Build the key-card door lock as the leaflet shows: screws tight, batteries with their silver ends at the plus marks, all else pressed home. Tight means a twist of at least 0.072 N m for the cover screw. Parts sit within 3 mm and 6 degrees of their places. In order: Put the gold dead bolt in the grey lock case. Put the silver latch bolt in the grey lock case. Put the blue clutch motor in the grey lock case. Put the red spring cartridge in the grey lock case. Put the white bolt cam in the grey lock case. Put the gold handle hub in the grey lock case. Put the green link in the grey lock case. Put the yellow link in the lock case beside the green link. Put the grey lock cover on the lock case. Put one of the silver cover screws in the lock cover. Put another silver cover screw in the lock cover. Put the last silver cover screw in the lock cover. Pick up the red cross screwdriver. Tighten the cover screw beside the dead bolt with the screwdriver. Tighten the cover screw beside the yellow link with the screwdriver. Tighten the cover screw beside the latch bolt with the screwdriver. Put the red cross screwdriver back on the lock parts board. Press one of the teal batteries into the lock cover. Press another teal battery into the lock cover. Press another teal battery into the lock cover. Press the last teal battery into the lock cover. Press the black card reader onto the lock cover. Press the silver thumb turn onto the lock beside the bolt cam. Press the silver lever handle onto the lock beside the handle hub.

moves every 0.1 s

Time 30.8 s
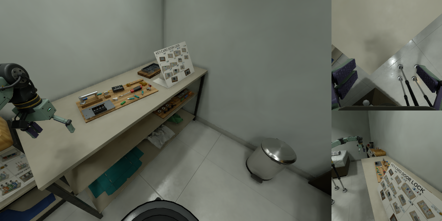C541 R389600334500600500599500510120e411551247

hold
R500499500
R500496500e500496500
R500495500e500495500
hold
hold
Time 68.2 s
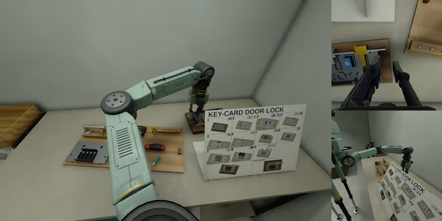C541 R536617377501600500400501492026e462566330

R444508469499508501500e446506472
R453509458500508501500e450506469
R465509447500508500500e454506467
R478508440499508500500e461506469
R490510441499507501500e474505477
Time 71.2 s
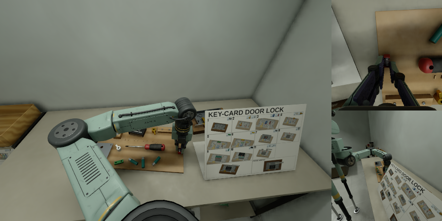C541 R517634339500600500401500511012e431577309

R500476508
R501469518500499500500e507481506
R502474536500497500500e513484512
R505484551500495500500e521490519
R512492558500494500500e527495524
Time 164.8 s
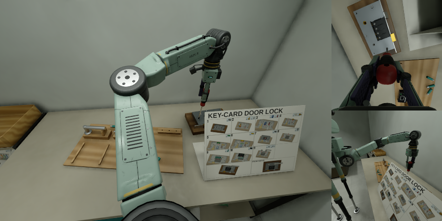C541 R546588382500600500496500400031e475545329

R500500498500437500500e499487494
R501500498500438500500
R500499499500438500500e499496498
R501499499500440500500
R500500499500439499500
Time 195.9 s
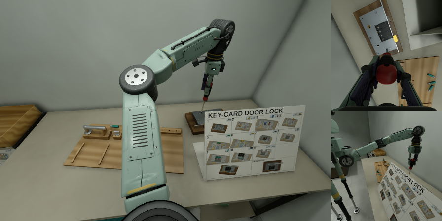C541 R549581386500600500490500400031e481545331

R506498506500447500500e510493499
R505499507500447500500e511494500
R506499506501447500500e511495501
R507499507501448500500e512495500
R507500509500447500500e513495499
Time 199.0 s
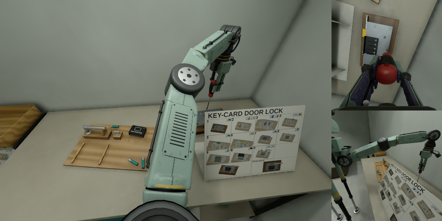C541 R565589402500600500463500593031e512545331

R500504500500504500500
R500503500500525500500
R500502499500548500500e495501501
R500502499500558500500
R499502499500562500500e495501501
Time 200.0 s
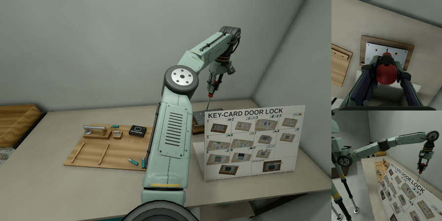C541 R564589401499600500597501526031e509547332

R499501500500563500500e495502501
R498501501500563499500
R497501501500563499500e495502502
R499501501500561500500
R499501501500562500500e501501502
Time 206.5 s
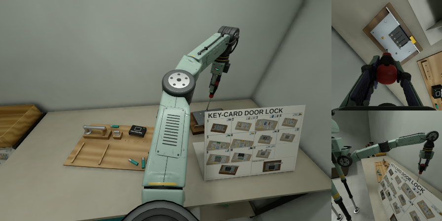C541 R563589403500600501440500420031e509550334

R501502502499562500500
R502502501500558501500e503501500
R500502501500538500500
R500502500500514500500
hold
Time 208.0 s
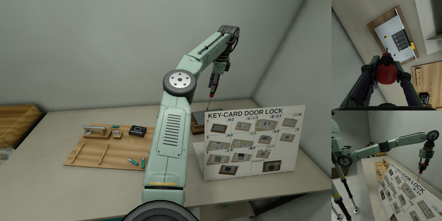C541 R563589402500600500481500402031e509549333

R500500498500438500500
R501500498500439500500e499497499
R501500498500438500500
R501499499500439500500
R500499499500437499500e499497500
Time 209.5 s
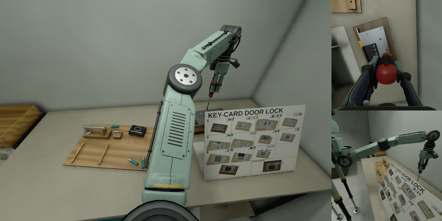C541 R565588402500600500496500600031e511545331

R500503501500463500500
R500506501500491500500
R500504500500523500500
R500503499500547500500
R500502499500559500500e495502501
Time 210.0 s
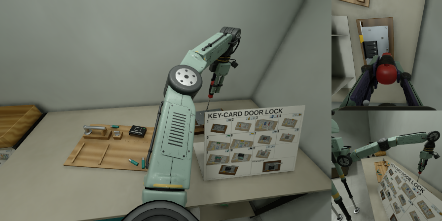C541 R565590402499600500497500600031e511546332

R499502498500562500500
R499502499500563500500
R499502499500563500500e497502502
R498502500499562500500
R499502501499564500500
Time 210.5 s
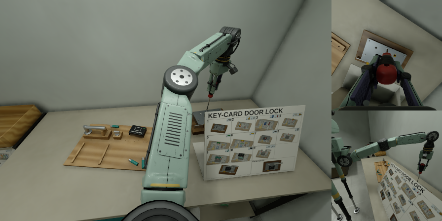C541 R564589401499600500588500547031e509547333

R498502501499563500500e497503500
R498502500500563500500
R499502500500563500500
R499502502499562500500e501503500
R499502502499562500500
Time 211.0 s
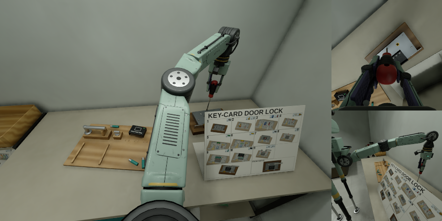C541 R563590402500600500580500440031e508548333

R499502501500562500500
R500502501500562500500e500503501
R500502502499562500500
R500502503499563500500
R500502501500562500500e501502501
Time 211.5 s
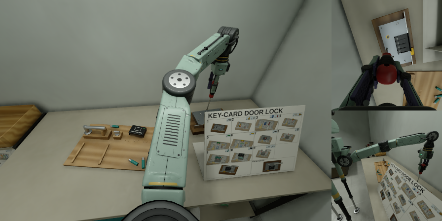C541 R563590402500600500481500402031e509550334

R501502501500562500500
R501502501500563500500
R501502501500563500500e503501501
R501502500500559500500
R502502500500538501500
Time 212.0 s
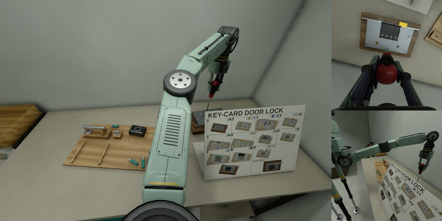C541 R564589403500600500404500472031e510550334

R501502500500516501500
hold
hold
R500499500
R499496502499496500500
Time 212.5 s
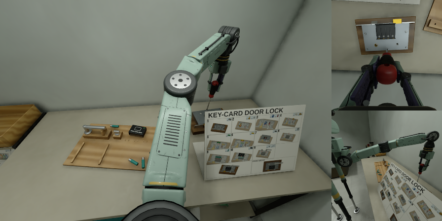C541 R564589403500600500401500486031e510550333

R499496500500475500500
R498497498501452500500e497495501
R497499500500440500500
R499499499500440500500e499497501
R500501498500438500500
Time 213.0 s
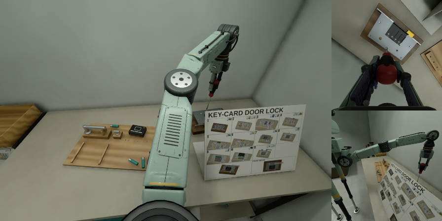C541 R563588403500600500440500420031e510549333

R500500498500437500500e497496500
R498500498500438499500
R500499499500439500500
R501499498500438500500e500497499
R502500498500438500500
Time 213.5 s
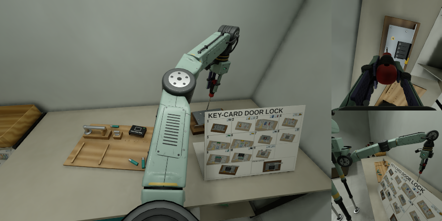C541 R563588402500600500547500412031e509548333

R501500499500438500500e499496498
R501500499500438500500
R502499499500439500500
R502500500500439500500e501497498
R501500501500438500500
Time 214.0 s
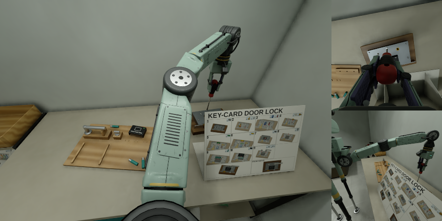C541 R564589401499600500600501505031e509547333

R501499501500439500500
R502500499501439500500e501497499
R502500500501438500500
R501499501501439500500
R500499502500438499500e503497499
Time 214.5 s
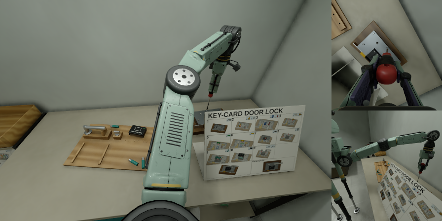C541 R565589402500600500540500592031e510546332

R501500502500438500500
R500500502500442500500
R500503501500463500500
R499505501500490500500
R499504500500522500500e496498499
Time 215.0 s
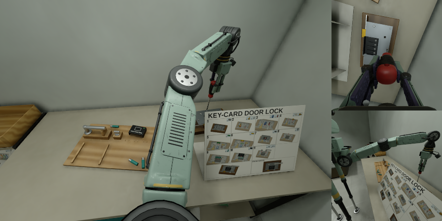C541 R565589402500600500466500594031e511546332

R500503499500547500500e495498499
R500502499500560500500
R499502499500563500500
R499502499500563500500
R499502499500562500500e495501501
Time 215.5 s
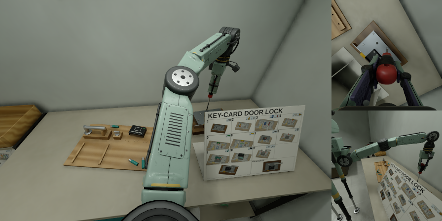C541 R564590402500600500560500580031e509547333

R499502499500563500500
R498502499500562500500
R498502500500561500500e497503502
R498502501499561500500
R498502501500562500500e500502501
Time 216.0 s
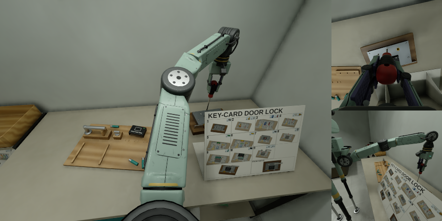C541 R563590401500600500598500480031e507548333

R499502501500562500500
R499502501500562500500
R501502501500563501500e502502501
R501502501500562501500
R500502501500561500500
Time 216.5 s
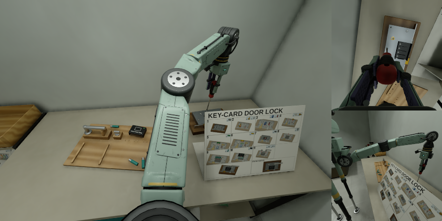C541 R563590402500600501525501403031e508549333

R500502502499562500500e503503500
R500502502499562500500
R502502501500562501500
R501502501500561500500e503502501
R501502502499562500500
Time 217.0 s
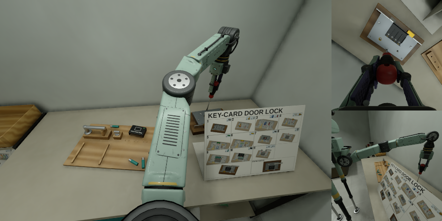C541 R563590403500600501423500436031e509550334

R501502502499557500500
R502502500500536501500
R500502500500514500500
hold
R499502500500500500500
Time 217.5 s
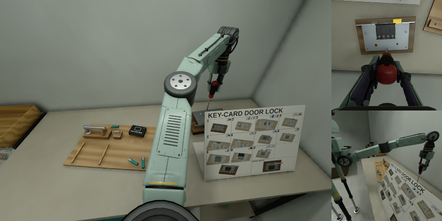C541 R564590403500600500401500486031e510551334

hold
hold
R500499500
R501496500500495501500
R500496500500475501500e504494498
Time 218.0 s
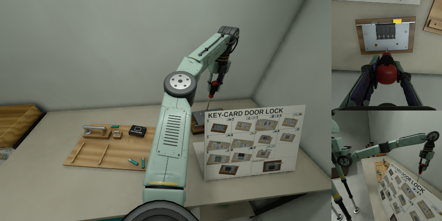C541 R564589403500600500401500484031e511551333

R498497500500452500500e499494499
R498499501500439500500
R499500500500438500500
R499500498500439500500e495497499
R499499496501439500500
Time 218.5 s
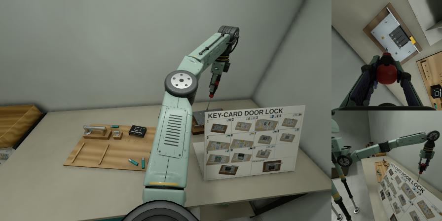C541 R563589403500600500460500408031e510550333

R499498498500439500500
R500500499500440500500e499498499
R500501498500438500500
R500500499500438500500
R500499498500437499500e498497500
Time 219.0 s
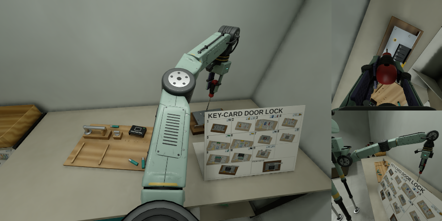C541 R563589402499600500565500424031e508549333

R502500499500438500500
R501499499500439500500e500495498
R503499499500437500500
R501500501500437500500
R502501501500438500500e503497498
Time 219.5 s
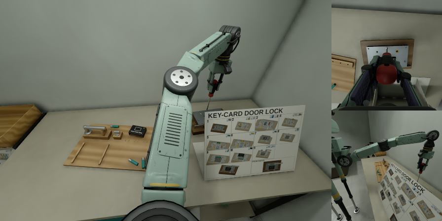C541 R564589401500600500596500527031e509547333

R501500501500439500500
R501499500501438500500
R501499500501438500500
R501500502500438500500e504497498
R501500501500438500500
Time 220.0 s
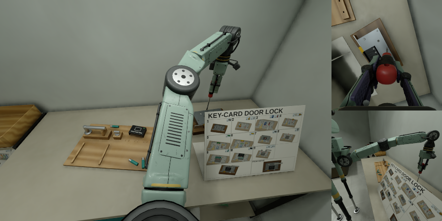C541 R565589402500600500518500598031e510546332

R500500502500442500500
R500502502500464500500
R500505500500491500500
R500504499500523500500e496499499
R500502499500547500500e497499499
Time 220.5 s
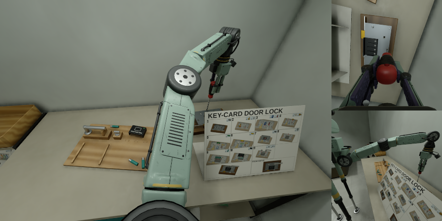C541 R565590402500600500478500598031e510546332

R499502499500558500500
R499502499500562500500
R499502499500562500500
R499502499500562500500e496502501
R499502500500561500500
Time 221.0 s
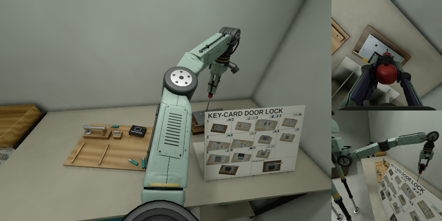C541 R564590401500600500576500565031e509547333

R498502500500562500500
R498502500500563500500e497502502
R498502500500563500500
R498502501500561500500
R498502501500561500500e500502502
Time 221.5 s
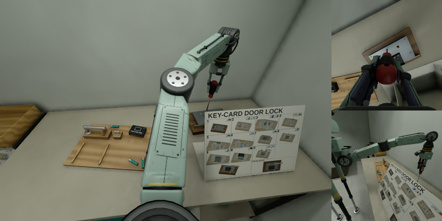C541 R563590401500600500591500459031e507549333

R499502501500562500500
R501502501500562501500
R501502502500562501500e505502501
R500502503499561500500
R500502502499561500500
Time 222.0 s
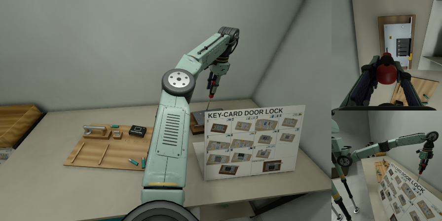C541 R563590402500600500503500400031e508550334

R501502501500563500500e501502501
R501502501500562500500
R501502502499561500500
R501502502499561500500e504502500
R501502500500558500500
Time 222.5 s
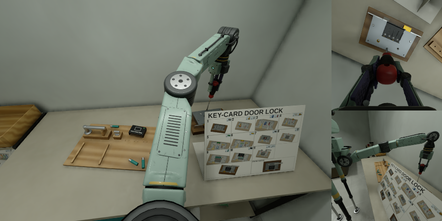C541 R564590403500600500411500455031e510551334

R501502500500536500500
hold
R499502500500502500500
hold
hold
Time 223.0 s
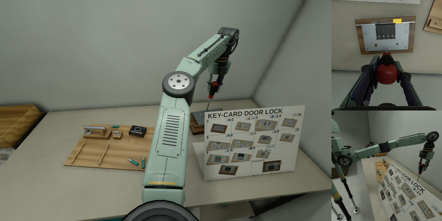C541 R564590403500600501401500486031e509551334

R500499500
R501496502499495501500
R500496502499475501500
R498497498501452500500e498496500
R497499499501441500500
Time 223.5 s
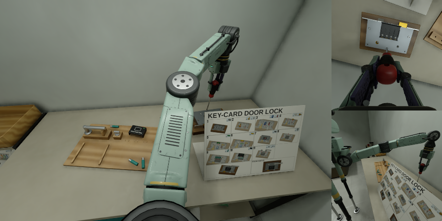C541 R564589403500600500412500452031e511550333

R498499500500439500500e496496499
R501500498500439500500
R499500498500439500500
R499500498500439500500e497498498
R500499498500439500500
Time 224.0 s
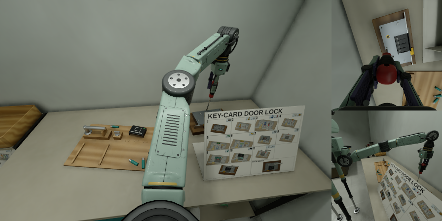C541 R563589402500600500504500400031e509550333

R501499498500438500500
R501500499500439500500e498497498
R501501499500437500500
R501500499500439500500
R501499499500438500500e500497498
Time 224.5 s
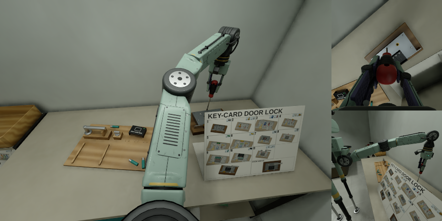C541 R564590401499600500592500461031e509549333

R501499500500439500500
R502499499501438500500
R502500499501439500500e500497498
R501500501500439500500
R501499501500438499500
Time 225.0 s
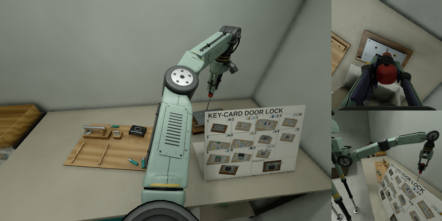C541 R564589401499600500576500565031e510547332

R502500502500438500500e503497498
R500500502500438500500
R501499502500438500500
R500501500501443500500e501498499
R500503500501464500500
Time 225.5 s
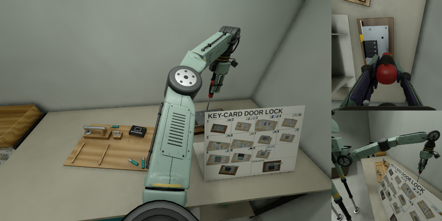C541 R565589402500600500476500597031e511546332

R499504501500490500500
R500504501499522500500
R500503499500547500500e496501502
R499502498501559500500
R499502499500561500500
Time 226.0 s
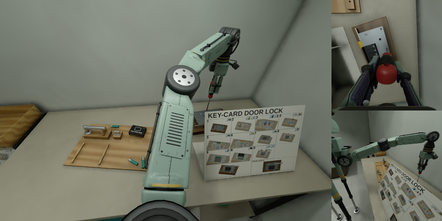C541 R564590402500600500520500598031e509546332

R500502499500561501500e498502501
R500502499500562501500
R498502499500562500500
R498502501499562500500e497503500
R498502501499561500500
